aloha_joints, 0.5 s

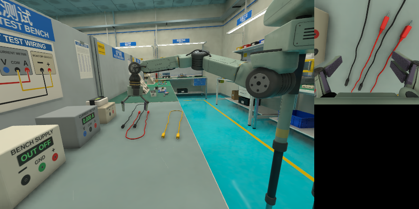R joints 50 108 -102 75 -69 79 76, 839 -127 45, 8 3 -100, -80 -59 -8, 120. Torso joints 591. Base. Camera 441 621 265, 32 -92 -22, -95 -31 -5
[0.870, 1.893, -1.780, 1.312, -1.206, 1.373, 1.325, 1.00, 0.591, 0.000, 0.000, 0.000]

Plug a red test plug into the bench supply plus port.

[0.866, 1.881, -1.781, 1.258, -1.343, 1.460, 1.564, 1.00, 0.591, 0.000, 0.000, 0.000]
